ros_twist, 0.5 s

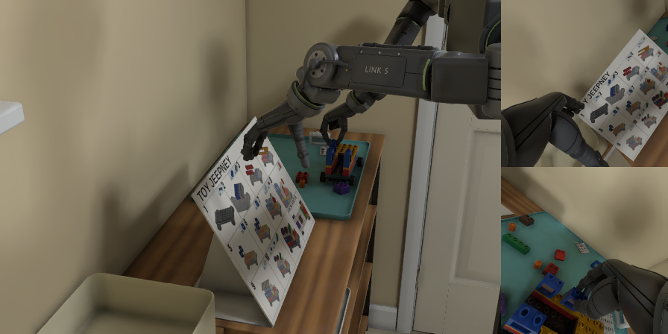R 345 -392 887, 4 1 -100, 94 -34 4, 11, tips 12 27 104, 20 49 106, 5 51 105, -8 35 47, -18 35 42. L 483 258 1119, 0 0 -100, -91 42 0, 81, tips 13 10 103, 18 -89 104, 3 -90 105, -11 -90 102, -24 -88 86. Base. Camera 465 1296 1570, 6 -91 -41, -100 -6 -1

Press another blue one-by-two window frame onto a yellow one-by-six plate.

right_twist: {linear: {x: 0.001, y: 0.000, z: -0.007}, angular: {x: 0.00, y: 0.00, z: 0.00}}
right_gripper: {position: 0.000}
right_thumb: {thumb_x: 0.000, thumb_y: 0.000, thumb_z: 0.000}
right_index: {index_x: 0.000, index_y: 0.000, index_z: 0.000}
right_middle: {middle_x: 0.000, middle_y: 0.000, middle_z: 0.000}
right_ring: {ring_x: 0.000, ring_y: 0.000, ring_z: 0.000}
right_little: {little_x: 0.000, little_y: 0.000, little_z: 0.000}
left_twist: {linear: {x: 0.000, y: 0.000, z: 0.000}, angular: {x: 0.00, y: 0.00, z: 0.00}}
left_gripper: {position: 0.081}
left_thumb: {thumb_x: 0.000, thumb_y: 0.000, thumb_z: 0.000}
left_index: {index_x: 0.000, index_y: 0.000, index_z: 0.000}
left_middle: {middle_x: 0.000, middle_y: 0.000, middle_z: 0.000}
left_ring: {ring_x: 0.000, ring_y: 0.000, ring_z: 0.000}
left_little: {little_x: 0.000, little_y: 0.000, little_z: 0.000}
cmd_vel: {linear: {x: 0.000, y: 0.000}, angular: {z: 0.000}}
